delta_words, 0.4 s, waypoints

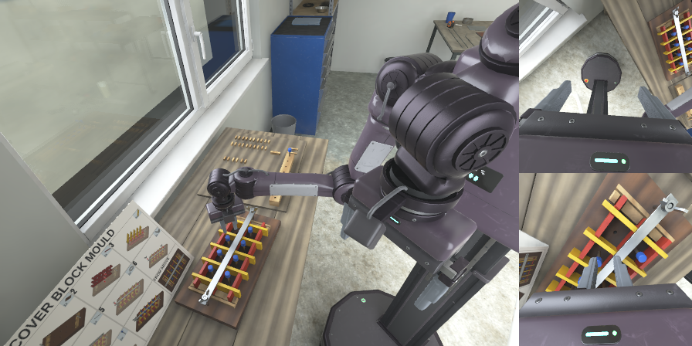R -140 741 562, 1 100 0, 94 -1 35, 26. L 146 334 191, 0 100 0, -55 0 84, 110. Base. Camera 854, -4 66 75, 100 5 0

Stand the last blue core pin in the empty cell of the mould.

R right 75 up 4 away 144 cw 12 open 3 L right 0 B500500500
